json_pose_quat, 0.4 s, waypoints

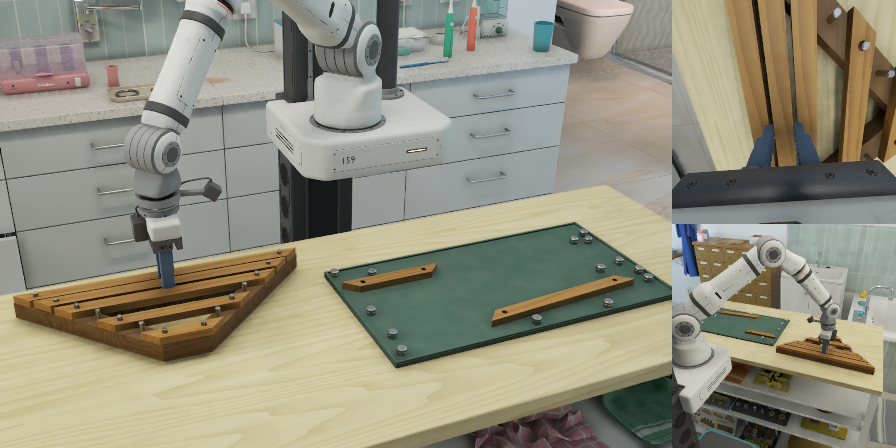R 427 -469 58, 0 0 -100, 100 -1 0, 25. Base. Camera 1626 -635 746, -83 32 -45, 36 93 1
{"arm": {"position": [0.427, -0.469, 0.058], "rotation": [0.002, -0.709, -0.705, 0.000], "gripper": 0.025}, "base": [0.000, 0.000, 0.000]}

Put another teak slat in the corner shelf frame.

{"arm": {"position": [0.429, -0.464, 0.065], "gripper": 0.038}}
